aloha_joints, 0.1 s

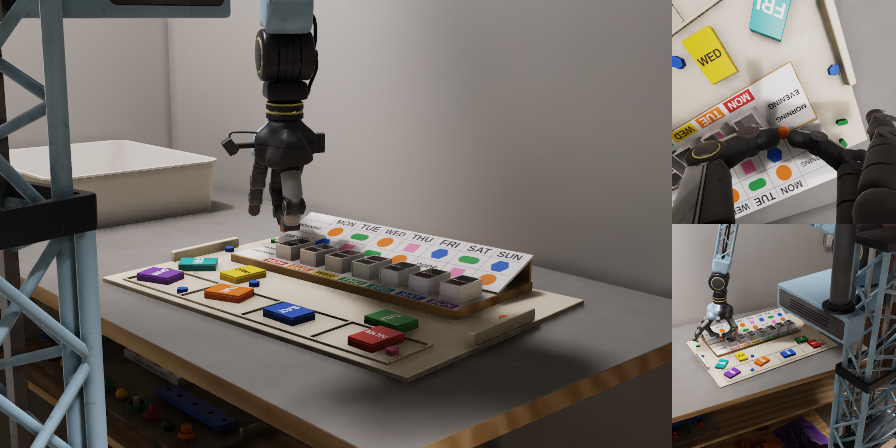R joints -12 62 10 107 -38 11 0, 632 213 864, 4 5 -100, 60 80 6, 8, tips 0 -17 158, 30 111 168, 0 14 160, -30 111 167. Torso joints 743. Camera -505 -773 1199, 77 60 -22, 61 -79 0
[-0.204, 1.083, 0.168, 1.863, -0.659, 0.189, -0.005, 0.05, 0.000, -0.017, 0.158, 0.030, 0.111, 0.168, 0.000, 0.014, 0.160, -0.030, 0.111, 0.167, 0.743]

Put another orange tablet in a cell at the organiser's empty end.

[-0.134, 1.079, 0.196, 1.892, -0.771, 0.196, -0.167, 0.00, 0.000, -0.015, 0.157, 0.030, 0.111, 0.167, 0.000, 0.010, 0.158, -0.030, 0.111, 0.167, 0.743]
